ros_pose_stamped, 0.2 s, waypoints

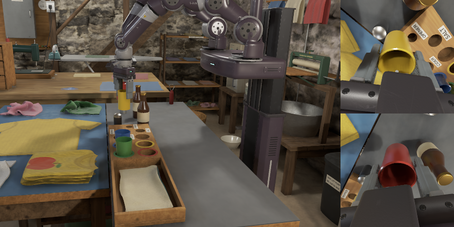R 517 -202 172, 0 0 -100, -71 -71 0, 58. L 518 -16 173, 0 0 -100, -56 83 0, 58. Base. Camera 612 1342 486, -21 -94 -28, -98 21 3
right_pose: {position: {x: 0.5175, y: -0.2020, z: 0.1725}, orientation: {x: -0.923, y: 0.384, z: -0.001, w: 0.000}}
right_gripper: {position: 0.0575}
left_pose: {position: {x: 0.5180, y: -0.0162, z: 0.1732}, orientation: {x: 0.293, y: -0.956, z: -0.002, w: 0.001}}
left_gripper: {position: 0.0579}
base: {forward: 0.0000, left: 0.0000, turn_left: 0.000}

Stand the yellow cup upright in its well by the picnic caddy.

right_pose: {position: {x: 0.5172, y: -0.2017, z: 0.1729}, orientation: {x: -0.923, y: 0.384, z: -0.001, w: 0.000}}
right_gripper: {position: 0.0548}
left_pose: {position: {x: 0.5177, y: -0.0159, z: 0.1736}, orientation: {x: 0.293, y: -0.956, z: -0.001, w: 0.001}}
left_gripper: {position: 0.0552}
base: {forward: 0.0001, left: 0.0612, turn_left: -0.002}
